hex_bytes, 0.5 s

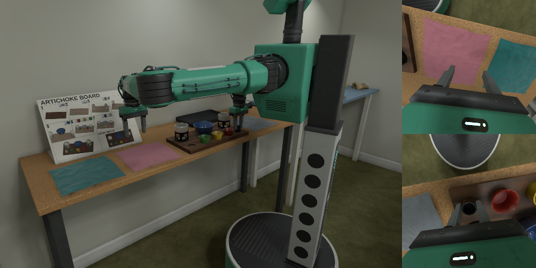R 209 476 1392, 0 100 0, -77 1 -64, 35. L -287 384 1057, 0 100 0, -76 0 -65, 68. Base. Camera 523, 0 35 94, 100 1 0

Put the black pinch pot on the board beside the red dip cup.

80180080C800800800948800800800800800800611800800800
